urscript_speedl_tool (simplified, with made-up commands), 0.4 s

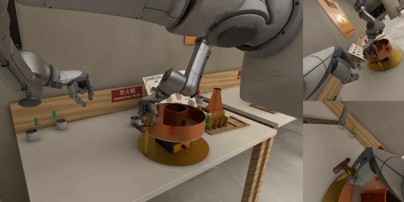R -6 405 856, 0 100 0, -79 0 61, 15, tips 15 28 134, 16 73 136, 7 47 80, -11 43 71. L -220 259 710, 21 91 37, -45 42 -78, 8, tips 16 -33 134, 17 -67 136, 7 -47 80, -11 -43 71. Base. Camera 577, 1 34 94, 100 -3 0

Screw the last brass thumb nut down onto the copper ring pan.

right: speedl(in_tool([0.000, 0.000, 0.000, 0.00, 0.00, 0.00]), a=5)
right: rq_move(255)
right: set_thumb([0.006, 0.069, -0.029])
right: set_index([0.013, -0.069, -0.032])
right: set_middle([0.000, 0.000, -0.008])
right: set_ring([0.000, 0.001, -0.008])
left: speedl(in_tool([0.000, 0.000, 0.000, 0.00, 0.00, 0.00]), a=5)
left: rq_move(236)
left: set_thumb([0.000, 0.000, 0.000])
left: set_index([0.000, 0.000, 0.000])
left: set_middle([0.000, 0.000, 0.000])
left: set_ring([0.000, 0.000, 0.000])
set_base([0.000, 0.000, 0.000])
